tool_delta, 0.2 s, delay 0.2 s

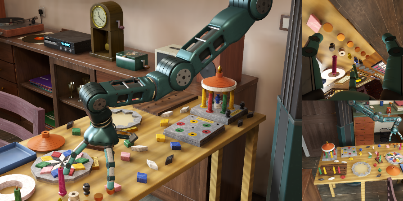R -159 654 1077, -16 96 -23, -41 -27 -87, 148, tips 0 -84 153, 73 42 153, -73 42 153. Base. Camera 1615, 0 37 93, 100 0 0

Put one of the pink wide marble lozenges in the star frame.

R496436506515508454500 B500500500
